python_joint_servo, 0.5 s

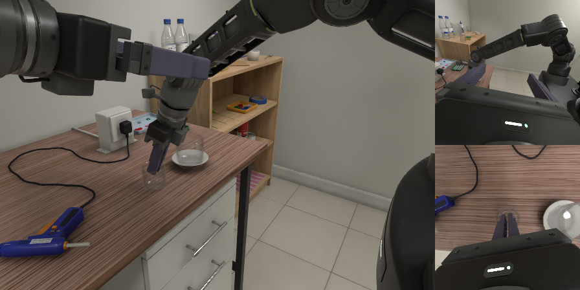R joints -43 75 -52 73 50 37 151, 692 -30 58, 35 9 -93, 25 -97 0, 6. L joints 76 41 75 100 17 75 77, 466 156 366, -3 -97 -23, -100 5 -5, 110. Torso joints 548. Camera 199 436 424, 50 -76 -41, -83 -55 2
right.servo_j([-0.742, 1.304, -0.915, 1.280, 0.874, 0.648, 2.641])
right.gripper.move(0.006)
left.servo_j([1.327, 0.720, 1.302, 1.741, 0.301, 1.311, 1.337])
left.gripper.move(0.110)
torso.move(0.548)

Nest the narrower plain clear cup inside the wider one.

right.servo_j([-0.725, 1.327, -0.907, 1.254, 0.878, 0.642, 2.644])
right.gripper.move(0.008)
